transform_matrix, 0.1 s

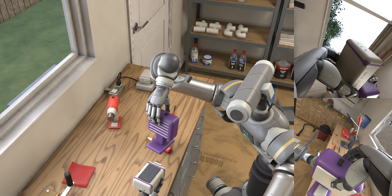R 587 -62 426, 0 21 -98, 84 52 11, 44, tips 13 9 105, 18 65 105, 3 65 106, -11 65 102, -23 64 91. L 676 30 253, -39 -30 87, -61 79 0, 69, tips 13 3 105, 17 -79 105, 3 -79 106, -11 -79 102, -23 -70 91. Camera 954 702 1179, -30 -73 -61, -92 39 -3
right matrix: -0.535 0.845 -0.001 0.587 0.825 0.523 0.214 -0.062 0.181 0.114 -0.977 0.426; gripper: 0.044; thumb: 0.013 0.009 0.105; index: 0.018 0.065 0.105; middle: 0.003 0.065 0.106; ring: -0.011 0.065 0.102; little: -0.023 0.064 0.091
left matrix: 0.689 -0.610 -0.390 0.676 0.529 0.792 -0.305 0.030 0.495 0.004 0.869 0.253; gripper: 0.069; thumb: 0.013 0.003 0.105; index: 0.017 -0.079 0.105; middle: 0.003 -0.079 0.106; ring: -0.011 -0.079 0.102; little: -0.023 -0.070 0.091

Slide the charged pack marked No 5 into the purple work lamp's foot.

right matrix: -0.586 0.811 -0.005 0.581 0.791 0.573 0.216 -0.043 0.177 0.123 -0.976 0.431; gripper: 0.029; thumb: 0.014 0.043 0.096; index: 0.017 0.048 0.102; middle: 0.004 0.053 0.103; ring: -0.011 0.061 0.101; little: -0.023 0.063 0.091
left matrix: 0.690 -0.608 -0.392 0.677 0.529 0.794 -0.300 0.033 0.494 0.000 0.869 0.256; gripper: 0.054; thumb: 0.015 -0.043 0.101; index: 0.017 -0.048 0.102; middle: 0.004 -0.060 0.103; ring: -0.010 -0.072 0.102
